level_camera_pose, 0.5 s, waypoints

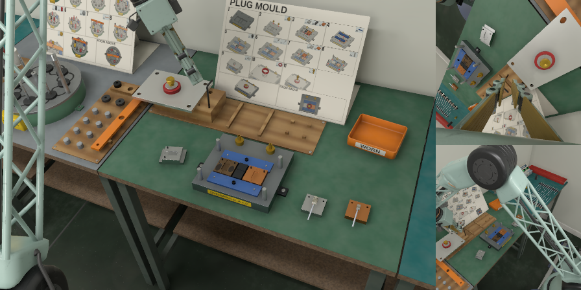R -138 742 1008, 38 90 -21, -20 30 93, 20. Base. Camera 1672, -7 72 70, 100 9 0
R466686502538590479480530593020 B500500500

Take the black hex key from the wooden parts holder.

R471683500514598488432518571020
